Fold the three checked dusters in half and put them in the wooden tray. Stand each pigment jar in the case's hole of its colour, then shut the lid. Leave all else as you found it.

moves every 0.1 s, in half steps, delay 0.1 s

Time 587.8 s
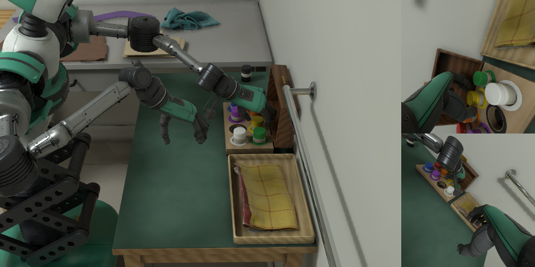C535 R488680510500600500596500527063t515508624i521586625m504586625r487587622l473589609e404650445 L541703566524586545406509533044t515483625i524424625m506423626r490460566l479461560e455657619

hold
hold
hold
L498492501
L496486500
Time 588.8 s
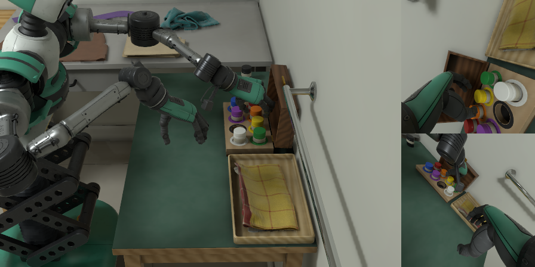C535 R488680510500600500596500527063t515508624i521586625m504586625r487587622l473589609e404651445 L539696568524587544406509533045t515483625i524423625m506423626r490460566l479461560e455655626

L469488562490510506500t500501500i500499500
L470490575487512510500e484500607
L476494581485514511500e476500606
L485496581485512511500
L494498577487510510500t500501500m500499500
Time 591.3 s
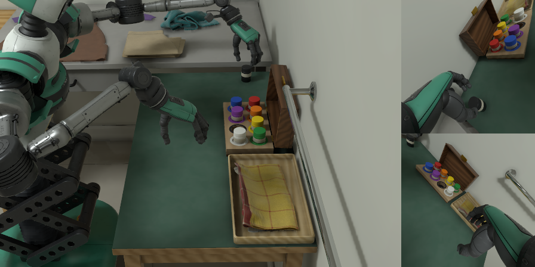C535 R488680510500600500596500527063t515508624i521586625m504586625r487587622l473589609e405651445 L538699655505600497422506563050t515486625i524421625m506421626r490460566l479461560e436661674

hold
L500498500500500500500
hold
hold
L500506500
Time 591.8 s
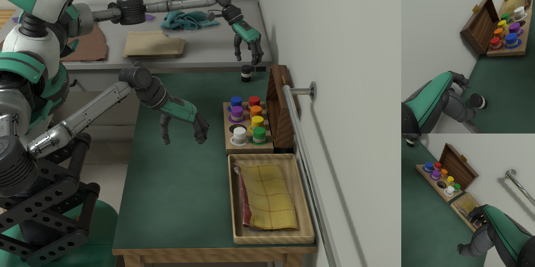C535 R487680510500600500596500527063t515508624i521586625m504586625r487587622l473589609e405651445 L538700656504600497423505563050t515486625i524421625m506421626r490460566l479461560e437661673

L500512500t500499500m500501500
L500516500
L500518500
L500522500i500501500
L500524500m500501500
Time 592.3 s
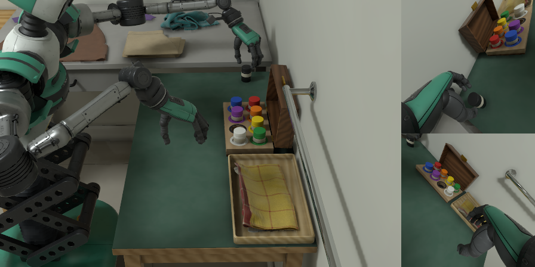C535 R487680510500600500596500527063t515508624i521586625m504586625r487587622l473589609e405651445 L538704656504600497422505563049t515485625i524421625m506421626r490460566l479461560e437663673

L500518500
L498512501
L498506501
hold
L500500500
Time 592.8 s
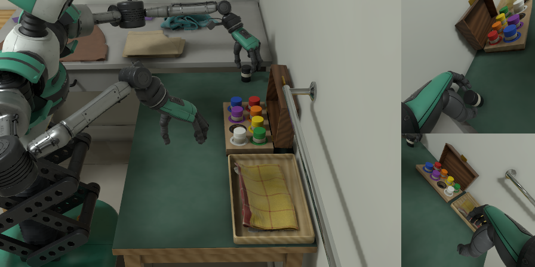C535 R487680510500600500596500527063t515508624i521586625m504586625r487587622l473589609e405651445 L538708656504600497422505563048t515485625i524422625m506422626r490460566l479461560e437664673

hold
Lt500497500i500503500m500504500
Lt500495500i500505500m500506500
Lt500495500
Lt500495500i500505500m500506500
Lt500495500i500505500m500506500
Lt500495500i500505500m500506500
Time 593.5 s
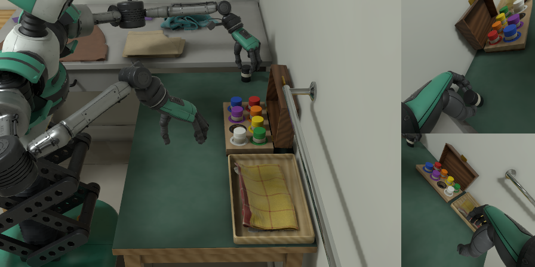C535 R488680510500600500596500527063t515508624i521586625m504586625r487587622l473589609e405651445 L538708656504600497422505563036t515479625i524428625m506429626r490460566l479461560e437664673

Lt500495500i500505500m500506500
Lt500500499i500505500m500501499
Lt500495499i499501500m500503499
Lt501488497i499503499m500506497r500500498l500500498
Lt502481496i499505498m500508497r500500497l501500497
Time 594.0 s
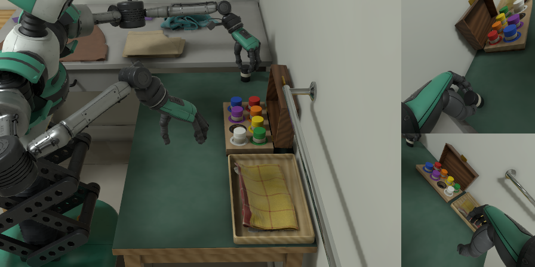C535 R488680510500600500596500527063t515508624i521586625m504586625r487587622l473589609e405651445 L538708656504600497422505563031t515478624i524432626m506433626r490460566l479461560e437664673

Lt501486497i499505498m500507497
Lr500500497l501499497
Lt501487497i499506499r500500497
Ll501500498
Lr500500497l500500498
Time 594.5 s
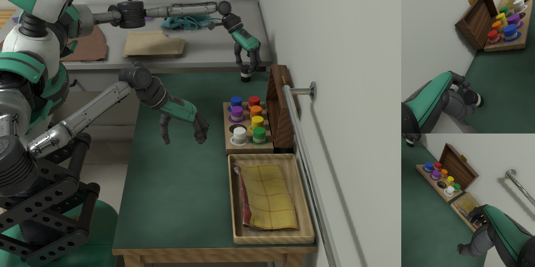C535 R488680510500600500596500527063t515508624i521586625m504586625r487587622l473589609e405651445 L538708656504600497422505563029t515476624i524432625m506433625r490460561l479460555e437664673

hold
Lr500499497l500500498
L500494500
L500488500l500499498
L497478499
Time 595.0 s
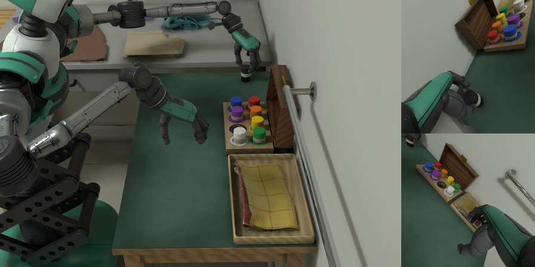C535 R488680510500600500596500527063t515508624i521586625m504586625r487587622l473589609e405651445 L538707656504600497422505563029t515476624i524432625m506433625r490459558l479460553e437664673

L496472498r499499499
L495466496
L495464491
L493464483t500485497m500508498r500499499l500499499
L490468476t501483496i499507498m500509497
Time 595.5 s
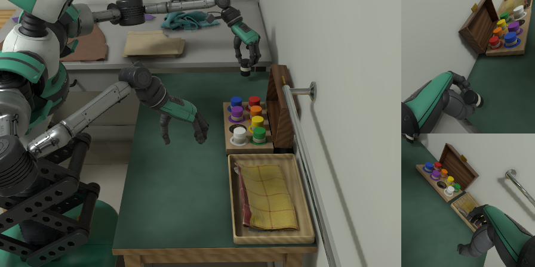C535 R488680510500600500596500527063t515508624i521586625m504586625r487587622l473589609e405651445 L537700655504600497422505563029t515476624i524432625m506433625r490458557l478459551e436661674

L490470462500502500500t501482496i499508498r500499499e495486507
L487472450m499510497
L486474436500502500500
L484476428500502500500r500499500
L483478424500504500500
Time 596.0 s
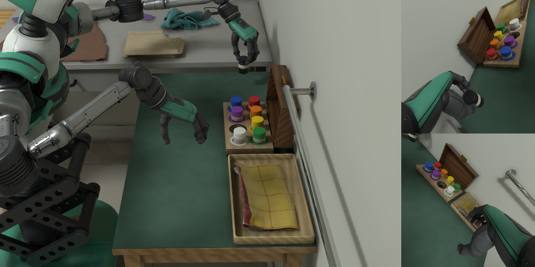C535 R488680510500600500596500527063t515508624i521586625m504586625r487587622l473589609e405651445 L534693642504600497423505564029t515476624i524432625m506433626r490458556l478458551e435659675

L485482423
L487488426
L489492430500502500500e511492487
L490494432500504500500e513492486
L490494432e513494483
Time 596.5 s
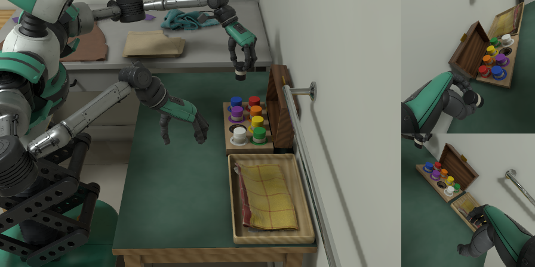C535 R488680510500600500596500527063t515508624i521586625m504586625r487587622l473589609e405651445 L531689623504600497425505566029t515476624i524432625m506433626r490457556l478458551e438657672

L491498433500502500500
L491494433
L490496434500504500500
L490494432
L490496432
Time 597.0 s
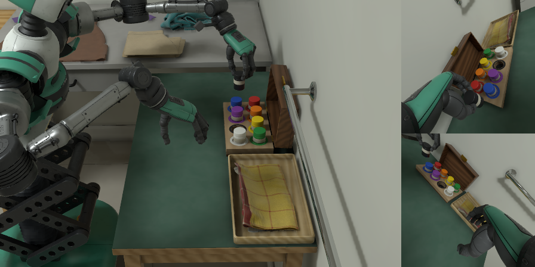C535 R487680510500600500596500527063t515508624i521586625m504586625r487587622l473589609e404651445 L529688605504600497427505568029t515476624i524432625m506433626r490457556l478458551e442657667

L490498432500502500500
L490498432499504498500e519492473
L490498432
L491498433500502500500
L492498431500502500500
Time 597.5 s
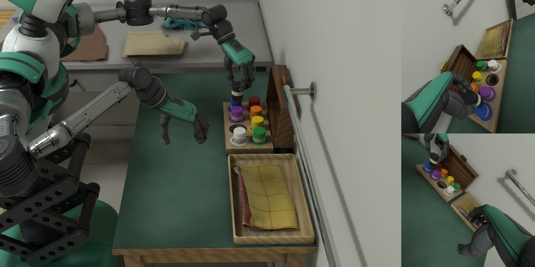C535 R488680510500600500596500527063t515508624i521586625m504586625r487587622l473589609e405651445 L527688587504600497428505569029t515476624i524432625m506433626r490457556l478458551e447656659

L494502430500502500500
L497506432500502500500
L499510443
L500514456499502498500
L500526472
